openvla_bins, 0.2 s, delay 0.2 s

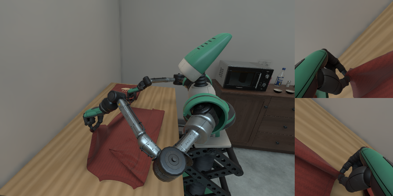R -136 27 1288, -16 88 44, -97 -23 11, 0, tips 15 40 123, 16 55 124, 7 45 63, -10 43 56, -22 42 51. L -261 144 759, -20 92 34, 95 26 -16, 0, tips 15 -40 122, 16 -55 124, 6 -45 62, -10 -43 56, -22 -42 51. Base. Camera 1434, 4 -91 -42

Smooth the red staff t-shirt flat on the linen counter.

130 128 127 129 127 129 0 128 128 128 128 128 128 128 128 128 128 128 128 128 128 128 137 127 125 129 123 125 0 128 128 128 128 128 128 128 128 128 128 128 128 128 128 128 128 128 128
